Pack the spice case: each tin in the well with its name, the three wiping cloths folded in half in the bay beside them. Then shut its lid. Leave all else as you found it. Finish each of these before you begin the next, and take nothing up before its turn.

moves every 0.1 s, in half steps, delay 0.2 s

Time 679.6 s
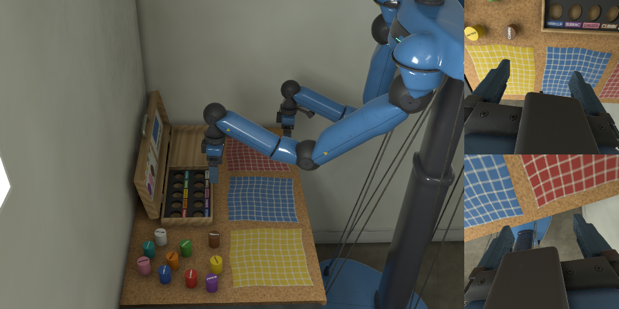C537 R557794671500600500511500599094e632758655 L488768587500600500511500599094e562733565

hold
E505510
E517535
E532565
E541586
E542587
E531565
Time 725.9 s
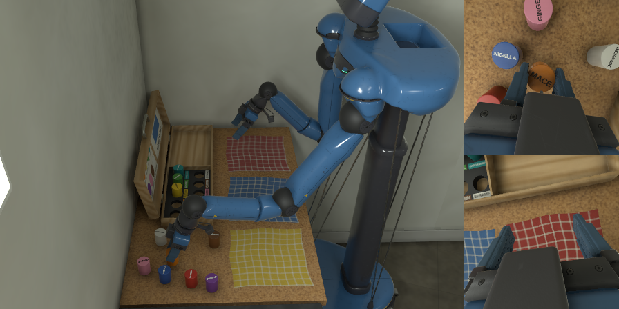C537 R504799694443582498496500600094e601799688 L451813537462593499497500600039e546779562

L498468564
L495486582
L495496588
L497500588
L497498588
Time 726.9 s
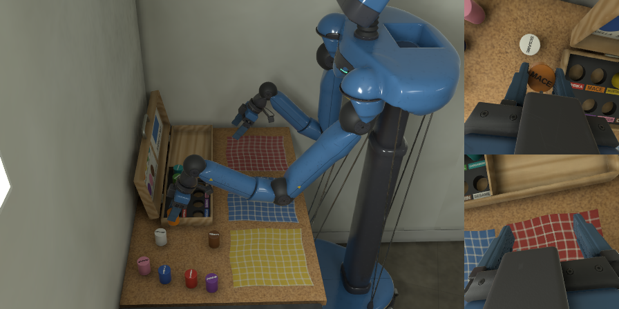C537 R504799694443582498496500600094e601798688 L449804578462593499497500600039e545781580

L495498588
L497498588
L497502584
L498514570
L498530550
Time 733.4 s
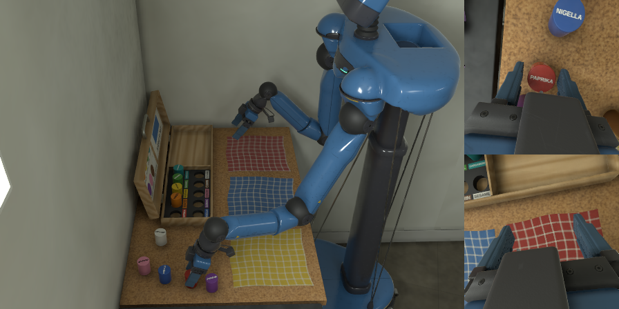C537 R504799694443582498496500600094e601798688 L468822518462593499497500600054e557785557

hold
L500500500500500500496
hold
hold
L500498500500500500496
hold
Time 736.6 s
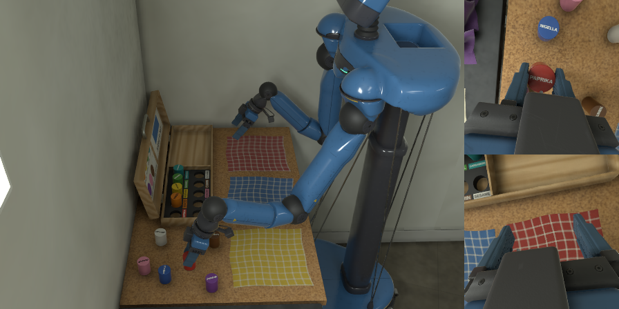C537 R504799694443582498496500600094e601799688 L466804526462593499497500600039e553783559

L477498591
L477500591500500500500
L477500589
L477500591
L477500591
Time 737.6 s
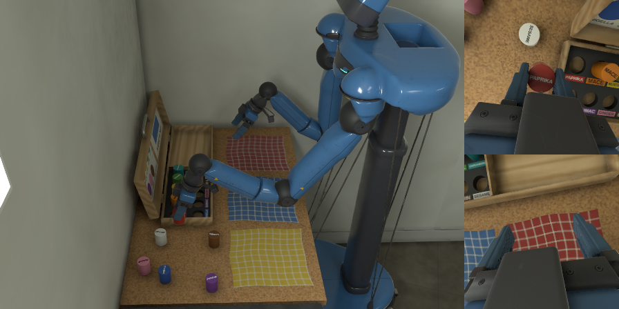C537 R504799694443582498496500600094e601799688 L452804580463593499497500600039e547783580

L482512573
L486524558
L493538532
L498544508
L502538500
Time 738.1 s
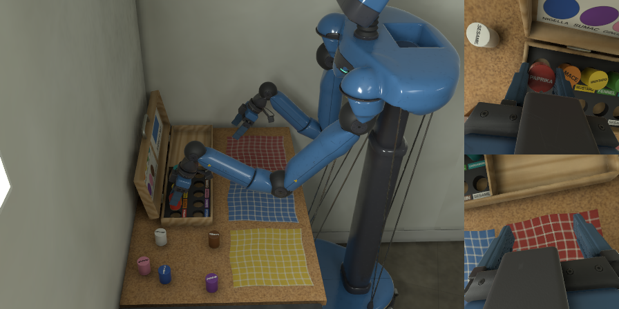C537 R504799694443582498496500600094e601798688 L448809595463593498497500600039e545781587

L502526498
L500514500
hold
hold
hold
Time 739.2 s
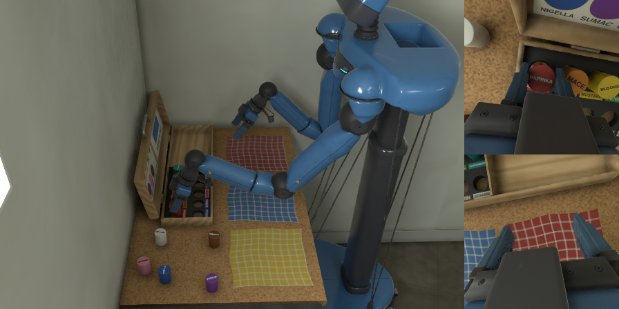C537 R504799694443582498496500600094e601798688 L448817595462593499497500600039e547782587

L500508500
L500506500
hold
hold
hold
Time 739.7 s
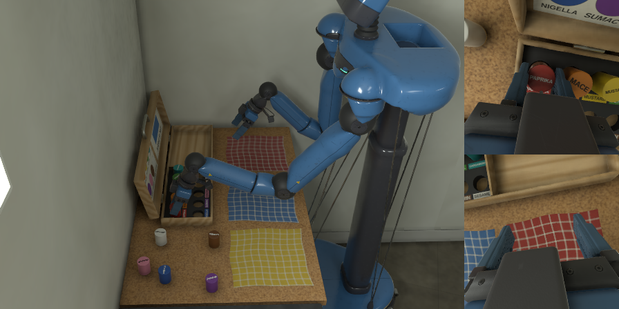C537 R504799694443582498496500600094e601798688 L448820595462593499497500600039e548783587

L500500500500500500510
L500500500500500500508
hold
hold
hold
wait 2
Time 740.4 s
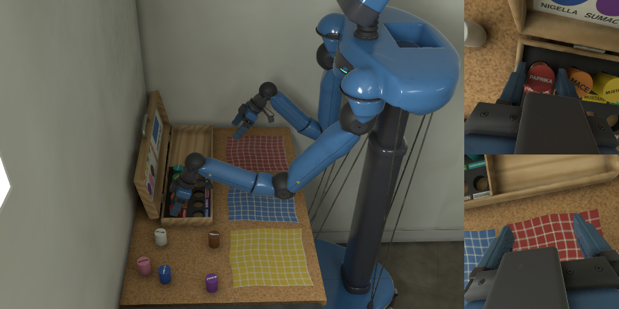C537 R504799694443582498496500600094e601798688 L448820595462593499497500600047e547783587

hold
L502486500
L500470498
L496456488
L491452472500500500507
L484468449
L476490429
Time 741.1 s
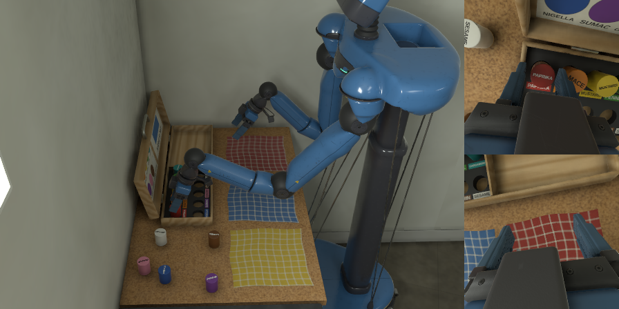C537 R504799694443582498496500600094e601798688 L447811592462593499497500600047e545781586

L475500419
L473500419
L474502421
L476508427
L484532449
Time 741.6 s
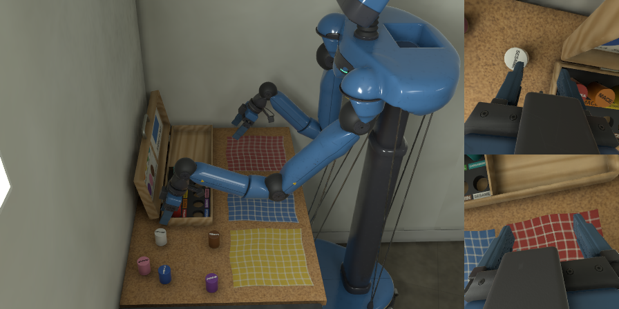C537 R504799694443582498496500600094e601798688 L440810571463593499497500600054e539776577

L493552474
L498552492
L500536500
L502516502
L502504500
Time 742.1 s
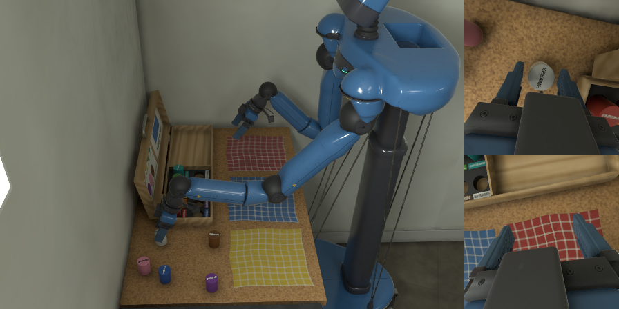C537 R504799694443582498496500600094e601798688 L438821564463593499497500600054e539776574

hold
L500500500500500500496
hold
L500498500500500500496
L500498500
L500498500500500500496
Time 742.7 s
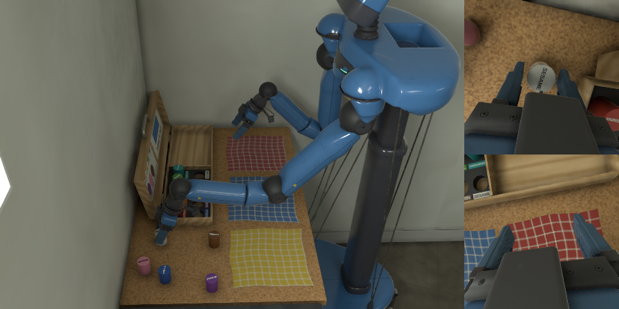C537 R504799694443582498496500600094e601798688 L438822564463593499497500600050e539776574

hold
L500500500500500500496
hold
L500500500500500500496
hold
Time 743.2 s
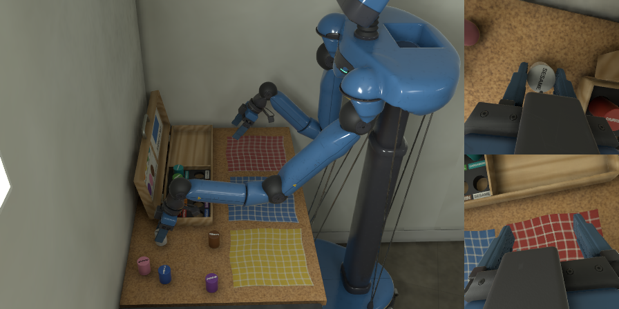C537 R504799694443582498496500600094e601798688 L438822564463593499497500600042e539776574

L500498500500500500496
hold
L502498500500500500496
L502500500500500500505
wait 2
L500490500
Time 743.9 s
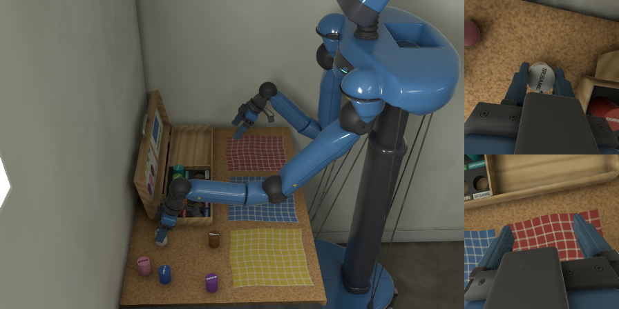C537 R504799694443582498496500600094e601798688 L438822564463593499497500600039e539776574

L500478500
L500466500
L500456500
L500444500
L502440506
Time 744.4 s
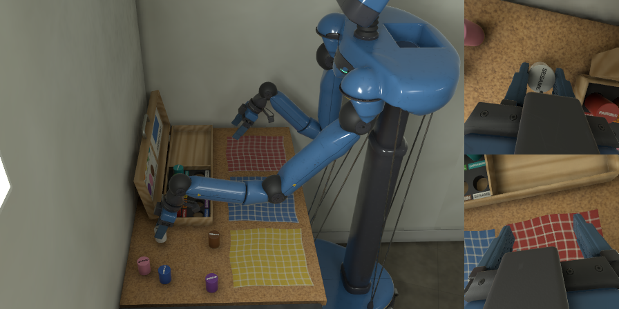C537 R504799694443582498496500600094e601799688 L438815564462593499497500600039e538775574

L509448530
L518464557
L526482577
L529494585
L529500589
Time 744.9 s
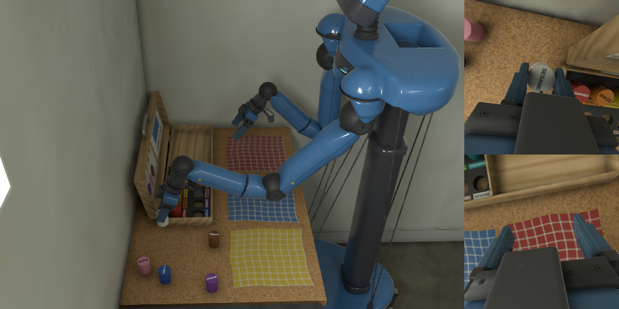C537 R504799694443582498496500600094e601799688 L442803577462593499497500600039e539776578

L529500589
L529500587
L529500587
L529500589
L529498589
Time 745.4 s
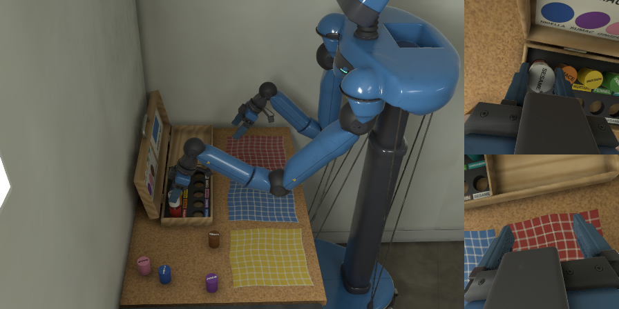C537 R504799694443582498496500600094e601799688 L449804599462593499497500600039e544780589

L529498589
L529500587
L529500587
L529500589
L529500589
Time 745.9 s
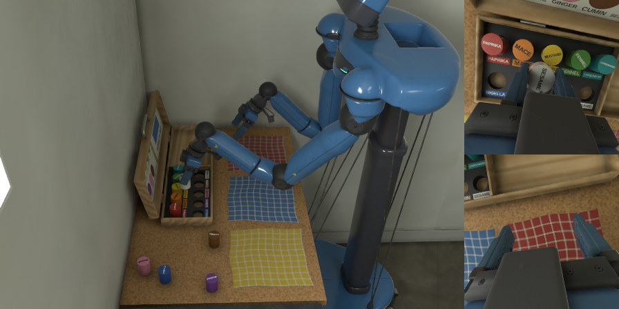C537 R504799694443582498496500600094e601799688 L458804626462593499497500600039e548781599

L529500587
L529498585
L527500581
L520516563
L515532542
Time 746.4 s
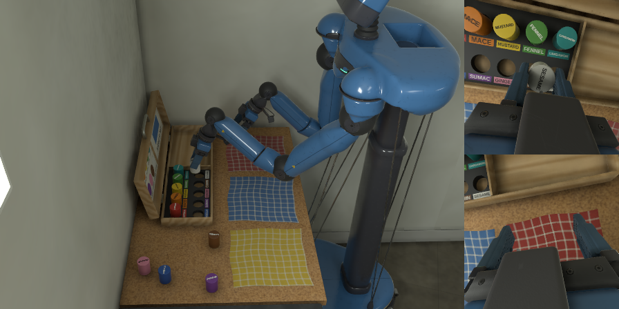C537 R504799694443582498496500600094e601798688 L465804648463593498497500600039e551779610

L507540522
L502542506
L500534500
L500522498
L502512498
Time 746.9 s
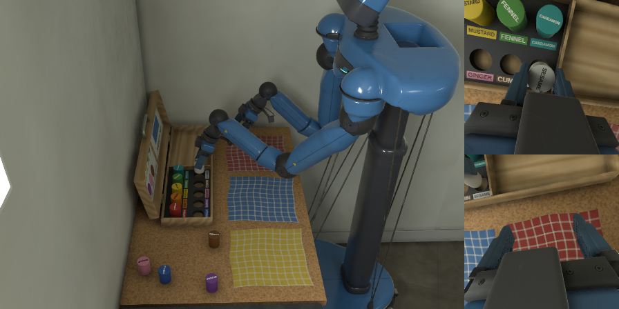C537 R504799694443582498496500600094e601799688 L467814654463593499497500600039e553780611

L502504500
hold
L500498500
hold
L500502500
L500504500
L500508500
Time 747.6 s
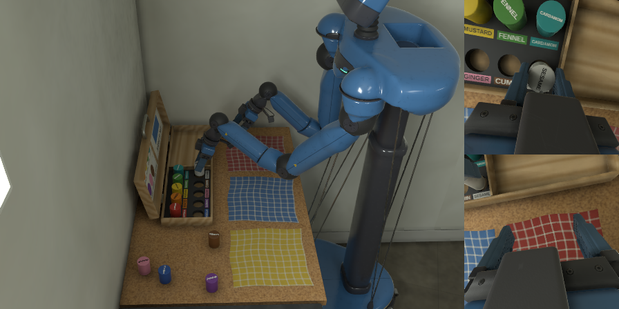C537 R504799694443582498496500600094e601798688 L467816654463593499497500600039e553781611

L500512500
L500512500
L500510500
L500510500
L500508500
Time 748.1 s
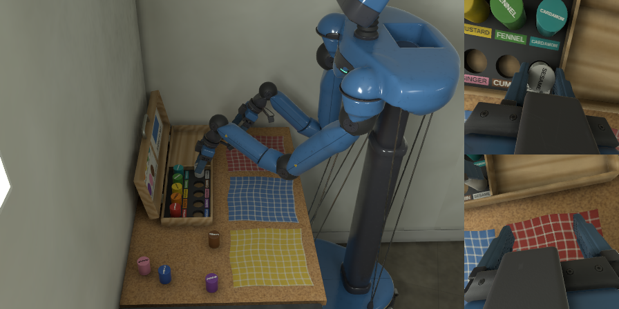C537 R504799694443582498496500600094e601798688 L467819654463593499497500600039e554781611

hold
hold
hold
L500498500500500500510
L500498500500500500508
hold
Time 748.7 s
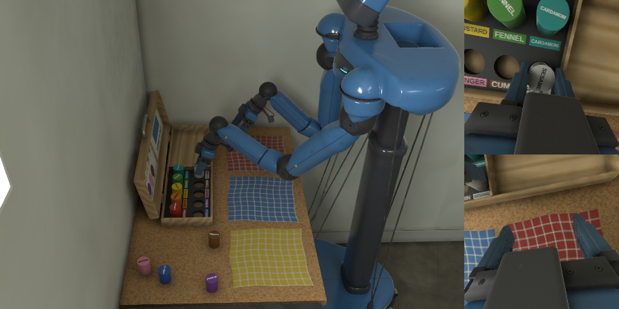C537 R504799694443582498496500600094e601798688 L467820654463593499497500600040e554781611

hold
hold
hold
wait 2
L502490500
L502478500
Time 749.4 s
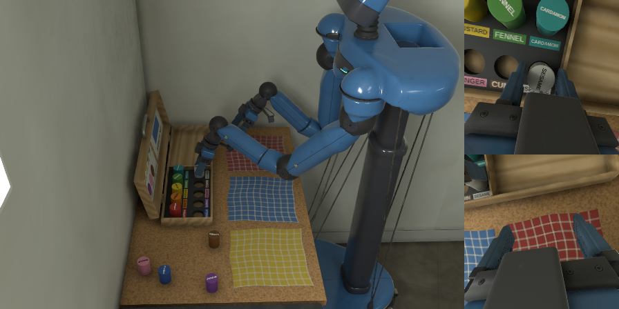C537 R504799694443582498496500600094e601798688 L467820654463593499497500600047e554781611

L500466500
L500460494
L505466472
L510478448
L514490426
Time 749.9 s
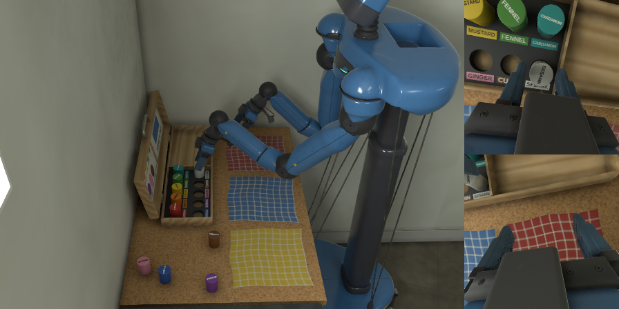C537 R504799694443582498496500600094e601798688 L467811651463593499497500600047e553781610

L517496414500500500505
L517500410
L517500410500500500507
L517500410
L517500408
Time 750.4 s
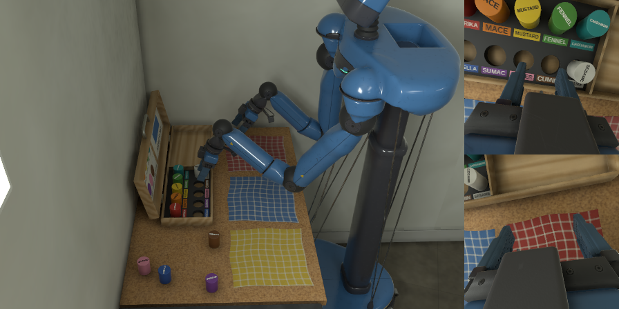C537 R504799694443582498496500600094e601798688 L472810628462593500497499600054e560788598

L517500408
L519500411
L519500411
L517500408
L517500410
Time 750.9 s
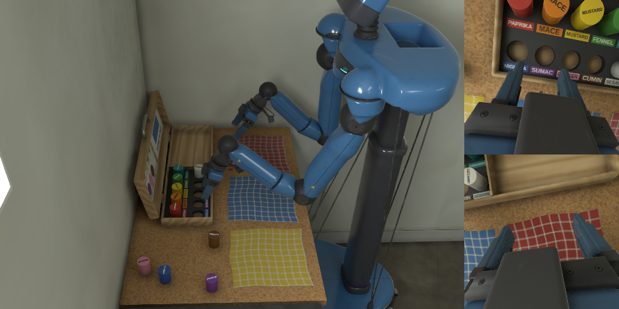C537 R504799694443582498496500600094e601799688 L477810601462593500497499600054e568793588

L517500410
L517502410
L517500410
L519500411
L517502414
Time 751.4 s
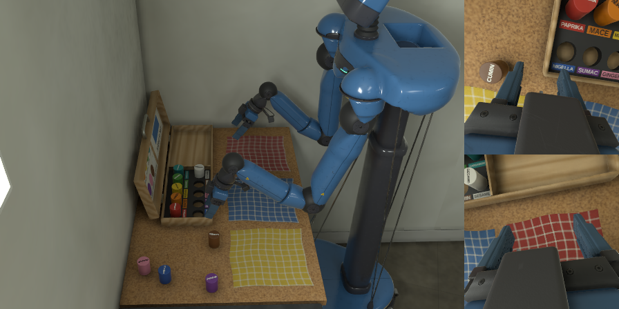C537 R504799694443582498496500600094e601798688 L482810578462593500497499600054e573795580

L512516430
L510530448
L507540472
L502542492
L500536500
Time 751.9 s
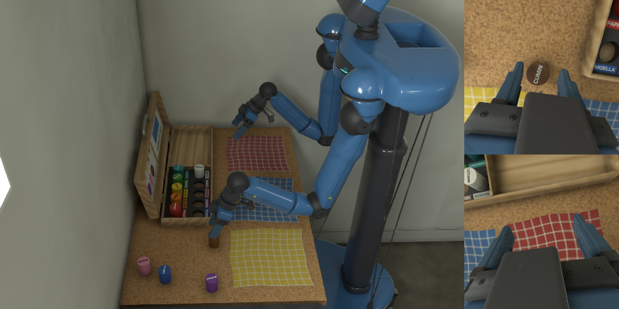C537 R504799694443582498496500600094e601798688 L485816561463593500497499600054e577796576

L500524502
L500512502
hold
hold
L502500500500500500496
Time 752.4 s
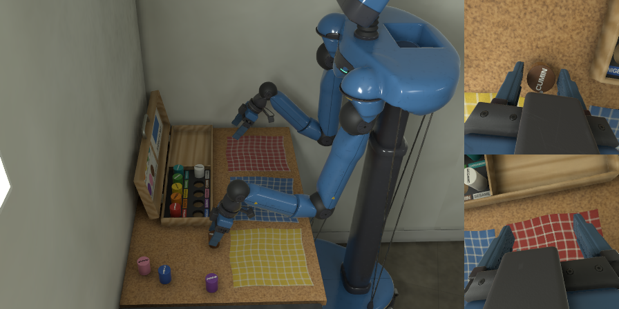C537 R504799694443582498496500600094e601798688 L485822561463593499497500600054e580797577

hold
L500498500500500500496
hold
L500500500500500500496
L500500500
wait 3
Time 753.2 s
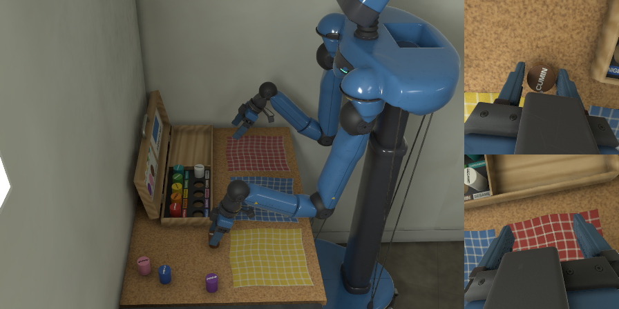C537 R504799694443582498496500600094e601798688 L485822561463593499497500600050e580797577

L500500500500500500496
hold
L500500500500500500496
hold
L500498500500500500496
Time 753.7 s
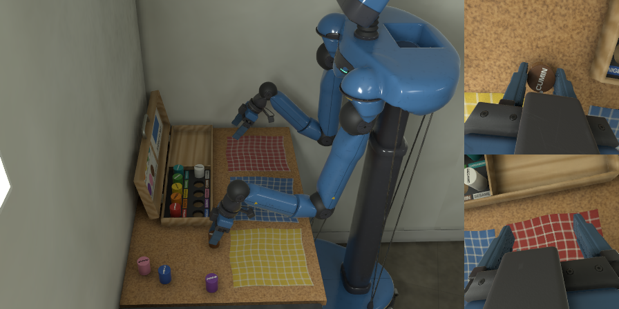C537 R504799694443582498496500600094e601798688 L485822561463593499497500600040e580797577

hold
L500500500500500500496
L500500500500500500505
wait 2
L500488500
L500476500
L500464500
L502452500
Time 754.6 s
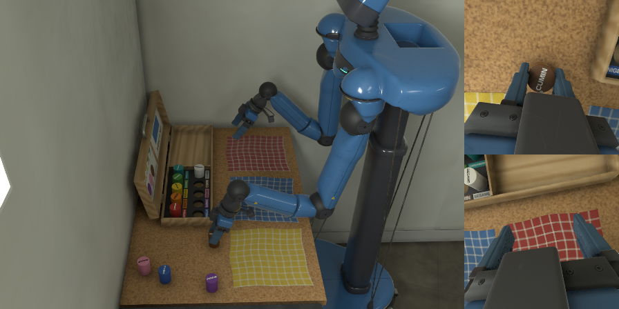C537 R504799694443582498496500600094e601798688 L485819561463593499497500600039e579796577

L500438502
L498432510
L491452542
L484474574
L479490587
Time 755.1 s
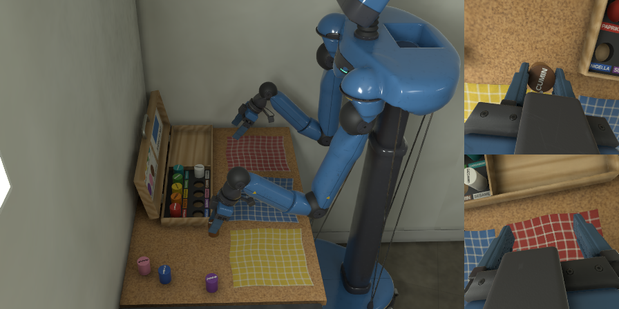C537 R504799694443582498496500600094e601798688 L484805563462593499497500600039e572795577

L479496591
L481500593
L481500591
L479500591
L479498591
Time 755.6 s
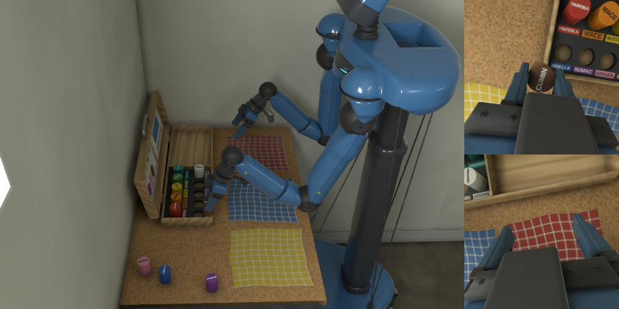C537 R504799694443582498496500600094e601799688 L479804588463593499497500600039e567793584

L479498591
L479500591
L481498591
L481498591
L479498591
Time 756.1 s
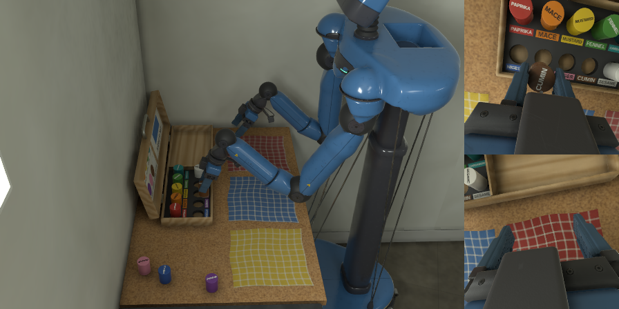C537 R504799694443582498496500600094e601798688 L472804616463593499497500600039e560789594

L481500589
L484512576
L488526558
L495538532
L500544508
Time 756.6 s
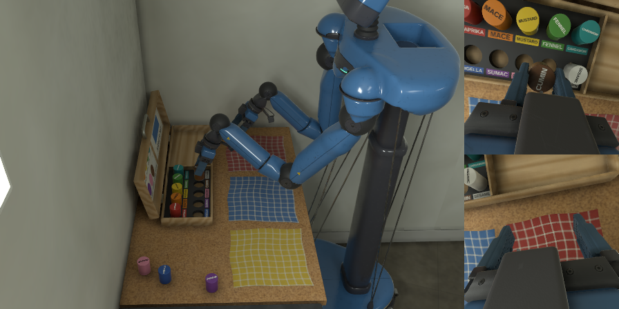C537 R504799694443582498496500600094e601799688 L468806637463593499497500600039e554784604

L500538498
L500526496
L500514498
hold
hold
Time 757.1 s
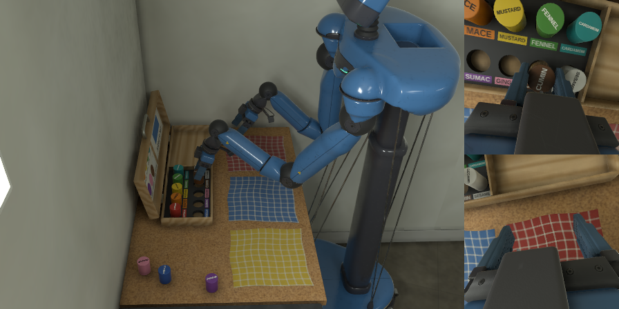C537 R504799694443582498496500600094e601798688 L467815639463593499497500600039e556785603

L502498500
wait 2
L500502500
L500506500
L500508500
L502510500
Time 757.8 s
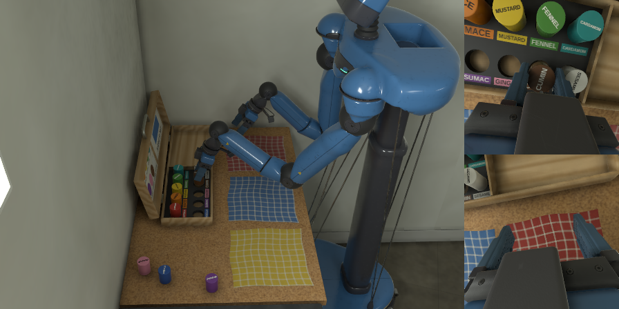C537 R504799694443582498496500600094e601798688 L467816639463593499497500600039e557785603

L502512500
L500512500
L500510500
L500506500
L500504500
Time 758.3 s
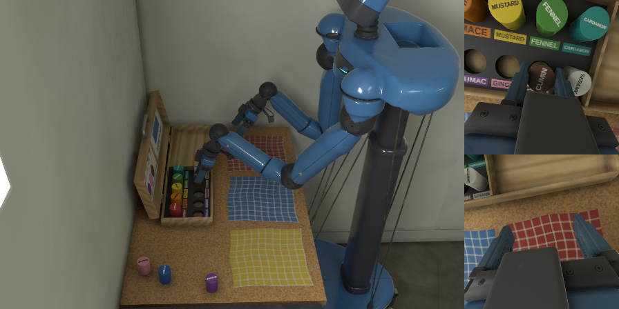C537 R504799694443582498496500600094e601798688 L467819639463593499497500600039e557786603

hold
hold
L502498500
L502498500500500500510
L500498500500500500508
hold
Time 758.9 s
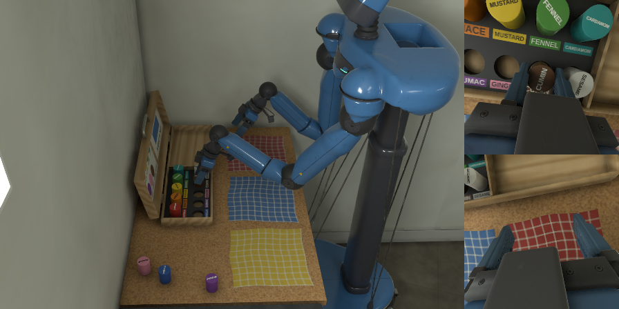C537 R504799694443582498496500600094e601798688 L467820639463593499497500600039e557786603

hold
hold
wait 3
L500492500
L500482500
L500470500
